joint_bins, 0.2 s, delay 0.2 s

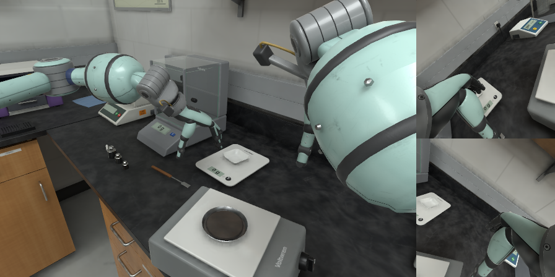R joints 90 48 -61 104 -114 95 -131, 585 -234 274, 0 0 -100, 100 0 0, 96, tips 15 -12 123, 21 106 124, 4 106 125, -13 107 122. L joints 93 35 -87 108 61 -73 59, 573 63 146, 2 0 -100, -95 31 -1, 96, tips 15 12 123, 21 -106 124, 4 -106 125, -12 -107 121. Torso joints 417. Camera 184 -369 488, 62 63 -47, 72 -69 1

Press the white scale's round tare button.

done
